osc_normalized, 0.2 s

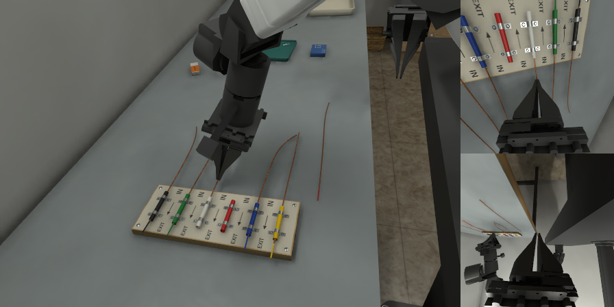R 224 -185 880, 4 75 -67, -100 8 3, 4. L 491 121 827, 28 1 -96, 96 6 28, 1. Camera 290 520 1214, 32 -72 -61, -94 -33 -10

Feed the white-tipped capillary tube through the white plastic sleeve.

[0.000, 0.000, 0.000, 0.000, 0.000, 0.000, 0.91, -0.013, 0.104, 0.001, 0.000, 0.000, 0.000, 1.00]
